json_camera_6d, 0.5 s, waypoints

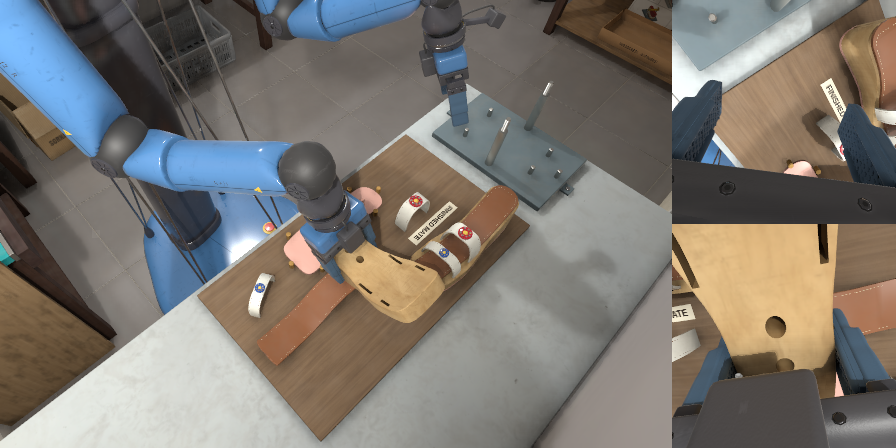R 28 58 771, 29 57 77, -72 66 -22, 68. L 222 -230 865, 30 63 72, 3 75 -66, 94. Camera 809, 1 -52 -85
{"right": {"position": [0.028, 0.058, 0.771], "rotation": [0.632, 0.486, -0.603, -0.717, 0.661, -0.220], "gripper": 0.068}, "left": {"position": [0.222, -0.230, 0.865], "rotation": [0.954, -0.222, -0.200, 0.035, 0.748, -0.663], "gripper": 0.094}}

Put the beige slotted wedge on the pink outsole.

{"right": {"position": [0.032, 0.008, 0.807], "rotation": [0.129, 0.837, -0.531, -0.933, 0.284, 0.220], "gripper": 0.058}, "left": {"position": [0.222, -0.230, 0.865], "rotation": [0.954, -0.222, -0.201, 0.034, 0.748, -0.663], "gripper": 0.094}}
